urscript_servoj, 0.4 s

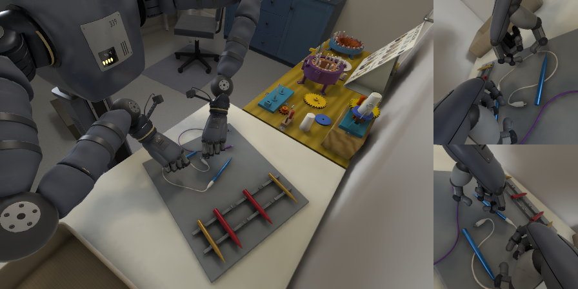R joints 69 38 -109 141 15 -94 112, 354 -88 44, 4 9 -100, 100 -3 4, 11, tips 17 29 106, 17 65 107, 6 43 74, -10 40 66, -22 39 60. L joints 101 28 -136 115 14 -12 69, 431 10 40, 14 -11 -98, -20 97 -13, 12, tips 17 -28 106, 18 -67 108, 7 -43 74, -10 -40 66, -21 -39 60. Torso joints 681. Base. Camera 607 -390 603, -24 60 -76, 89 44 7
servoj([1.1963, 0.6609, -1.9101, 2.4621, 0.2672, -1.6409, 1.9546]) # right
rq_move(226) # right
set_thumb([0.017, 0.029, 0.106]) # right
set_index([0.017, 0.065, 0.107]) # right
set_middle([0.006, 0.043, 0.074]) # right
set_ring([-0.010, 0.040, 0.066]) # right
set_little([-0.022, 0.039, 0.060]) # right
servoj([1.7673, 0.4834, -2.3786, 2.0146, 0.2383, -0.2166, 1.2034]) # left
rq_move(224) # left
set_thumb([0.017, -0.028, 0.106]) # left
set_index([0.018, -0.067, 0.108]) # left
set_middle([0.007, -0.043, 0.074]) # left
set_ring([-0.010, -0.040, 0.066]) # left
set_little([-0.021, -0.039, 0.060]) # left
set_torso([0.681])
set_base([0.000, 0.000, 0.0000])

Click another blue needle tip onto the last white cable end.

servoj([1.1959, 0.6631, -1.9093, 2.4639, 0.3095, -1.6217, 1.9293]) # right
set_thumb([0.017, 0.028, 0.106]) # right
set_middle([0.006, 0.044, 0.074]) # right
set_little([-0.022, 0.039, 0.059]) # right
servoj([1.7724, 0.4332, -2.3867, 1.9809, 0.2629, -0.1769, 1.2085]) # left
rq_move(223) # left
set_thumb([0.017, -0.027, 0.106]) # left
set_ring([-0.010, -0.040, 0.065]) # left
set_base([0.000, 0.000, 0.0001])
